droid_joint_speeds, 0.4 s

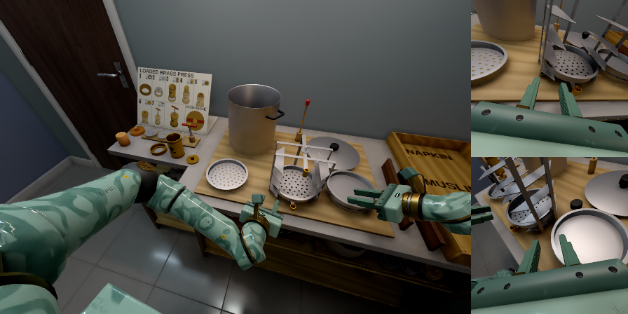R joints 81 46 -105 76 -37 32 -89, 591 -187 927, 38 72 -58, 89 -46 0, 36. L joints 64 23 -110 104 12 -100 -41, 499 58 891, 93 -6 -37, -8 -100 -2, 36. Torso joints 370. Base. Camera 133 31 1412, 68 27 -68, 37 -93 0

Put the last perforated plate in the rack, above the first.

[0.00, 0.00, 0.00, 0.00, 0.00, 0.00, 0.00, 0.68, 0.78, 0.77, -0.51, 0.23, -0.28, 1.62, -0.56, 0.68, -0.001, 0.000, 0.000, 0.000]
